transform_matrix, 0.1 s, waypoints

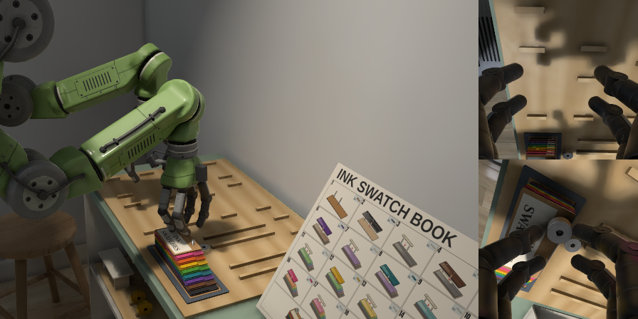R 392 -152 815, 3 -7 -100, 87 49 0, 28, tips 18 -22 147, 18 22 147, -18 21 147, -18 -21 147. L 396 64 843, 0 0 -100, 100 0 0, 69, tips 18 42 147, 18 -42 147, -18 -42 147, -18 42 147. Base. Camera -11 -1059 1368, 46 80 -38, 88 -48 5
right matrix: -0.490 0.871 0.034 0.392 0.868 0.491 -0.069 -0.152 -0.077 -0.005 -0.997 0.815; gripper: 0.028; thumb: 0.018 -0.022 0.147; index: 0.018 0.022 0.147; middle: -0.018 0.021 0.147; ring: -0.018 -0.021 0.147
left matrix: -0.001 1.000 -0.001 0.396 1.000 0.001 0.001 0.064 0.001 -0.001 -1.000 0.843; gripper: 0.069; thumb: 0.018 0.042 0.147; index: 0.018 -0.042 0.147; middle: -0.018 -0.042 0.147; ring: -0.018 0.042 0.147
base: 0.000 0.000 0.000

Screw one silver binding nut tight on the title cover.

right matrix: -0.854 0.516 0.063 0.398 0.515 0.856 -0.040 -0.147 -0.075 -0.001 -0.997 0.816; middle: -0.018 0.021 0.146
left matrix: 0.007 1.000 0.002 0.396 1.000 -0.007 0.000 0.064 0.000 0.002 -1.000 0.843; thumb: 0.018 0.043 0.147; middle: -0.018 -0.043 0.147
